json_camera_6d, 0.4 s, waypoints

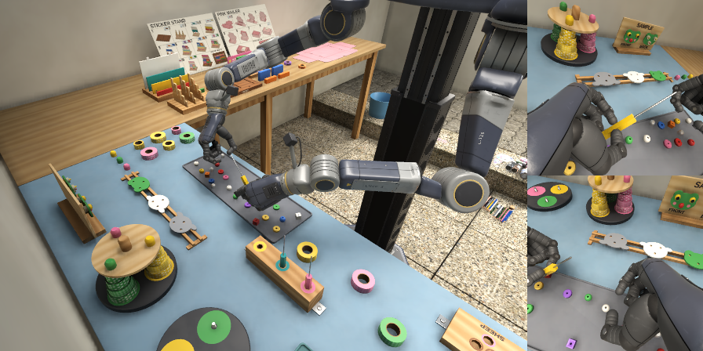R -114 -48 928, 45 83 33, -74 55 -39, 13, tips 18 27 106, 17 67 108, 6 43 74, -10 40 66, -21 39 60. L -47 32 854, -43 1 90, 82 -43 39, 2, tips 18 -34 106, 18 -57 108, 6 -45 64, -10 -42 58, -22 -41 52. Base. Camera 1444, 0 -79 -62
{"right": {"position": [-0.114, -0.048, 0.928], "rotation": [0.505, 0.067, -0.860, -0.736, 0.555, -0.389], "gripper": 0.013, "thumb": [0.018, 0.027, 0.106], "index": [0.017, 0.067, 0.108], "middle": [0.006, 0.043, 0.074], "ring": [-0.010, 0.040, 0.066], "little": [-0.021, 0.039, 0.060]}, "left": {"position": [-0.047, 0.032, 0.854], "rotation": [-0.389, -0.905, -0.175, 0.815, -0.426, 0.393], "gripper": 0.002, "thumb": [0.018, -0.034, 0.106], "index": [0.018, -0.057, 0.108], "middle": [0.006, -0.045, 0.064], "ring": [-0.010, -0.042, 0.058], "little": [-0.022, -0.041, 0.052]}, "base": [0.000, 0.000, 0.000]}

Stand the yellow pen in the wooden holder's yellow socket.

{"right": {"position": [-0.093, -0.020, 0.912], "rotation": [0.103, -0.042, -0.994, -0.888, 0.446, -0.111], "gripper": 0.013, "thumb": [0.018, 0.028, 0.107], "index": [0.017, 0.066, 0.108], "middle": [0.006, 0.043, 0.074], "ring": [-0.010, 0.040, 0.065], "little": [-0.021, 0.039, 0.060]}, "left": {"position": [-0.047, 0.031, 0.854], "rotation": [-0.388, -0.904, -0.180, 0.815, -0.428, 0.391], "gripper": 0.001, "thumb": [0.018, -0.036, 0.105], "index": [0.019, -0.054, 0.106], "middle": [0.006, -0.045, 0.064], "ring": [-0.010, -0.041, 0.058], "little": [-0.021, -0.041, 0.052]}, "base": [0.000, 0.000, 0.000]}
